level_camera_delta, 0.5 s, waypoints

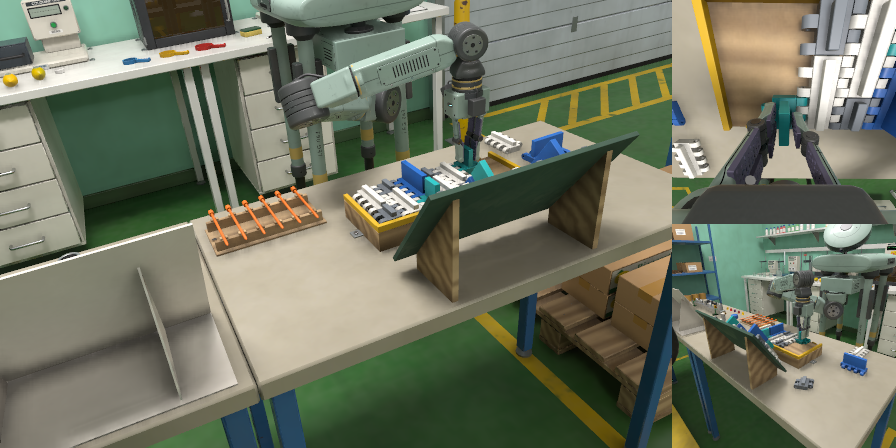R 240 532 1170, 0 100 0, -92 0 -40, 20. Base. Camera 1462, -5 51 86, 99 10 0

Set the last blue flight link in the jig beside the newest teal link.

R500485500500500500512 B500500500
